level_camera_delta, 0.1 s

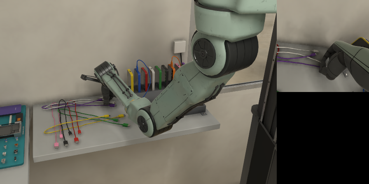R -146 751 1306, -11 99 7, 30 -3 95, 0, tips 23 48 129, 25 63 132, 8 54 76, -13 52 67. Camera 1612, 0 47 88, 100 1 0

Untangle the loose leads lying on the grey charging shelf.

R497502473496507501500t503521487i505479484m500500500r500499500
